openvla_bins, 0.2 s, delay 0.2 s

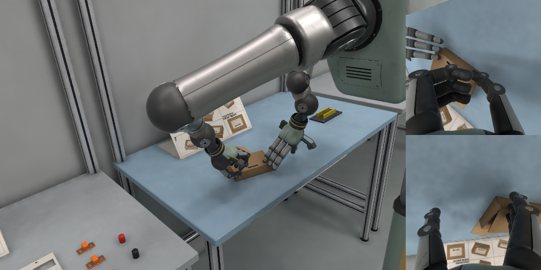R 299 80 1205, -20 78 59, -74 28 -61, 126, tips 0 -75 145, 23 74 147, 0 74 147, -23 74 146. L 122 129 1106, 53 55 65, -60 78 -18, 0, tips 0 0 145, 23 -11 108, 0 -12 109, -23 -11 109. Base. Camera 649, -9 -90 -42

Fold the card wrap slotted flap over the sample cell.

128 128 128 128 128 128 255 128 128 128 128 128 128 128 128 128 128 128 128 106 121 137 129 147 142 1 128 128 128 128 128 128 128 128 128 128 128 128 128 128 128
